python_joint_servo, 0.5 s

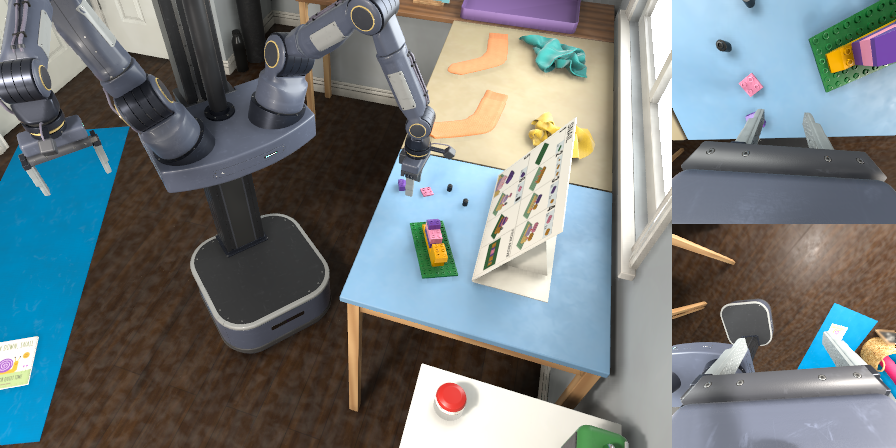R joints 9 -9 -11 102 -21 81 -17, 301 -400 1182, 0 0 -100, 0 -100 0, 110. L joints 5 48 -34 103 17 25 -9, 413 387 839, 1 0 -100, 55 -84 0, 56. Torso joints 589. Base. Camera 1221 -317 1886, -57 32 -75, 51 86 -3
right.servo_j([0.153, -0.164, -0.191, 1.781, -0.365, 1.411, -0.305])
right.gripper.move(0.110)
left.servo_j([0.087, 0.835, -0.594, 1.804, 0.294, 0.435, -0.153])
left.gripper.move(0.056)
torso.move(0.589)
base.move(0.000, 0.000, 0.000)

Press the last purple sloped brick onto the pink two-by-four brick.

left.servo_j([0.212, 0.822, -0.584, 1.954, 0.479, 0.277, 0.008])
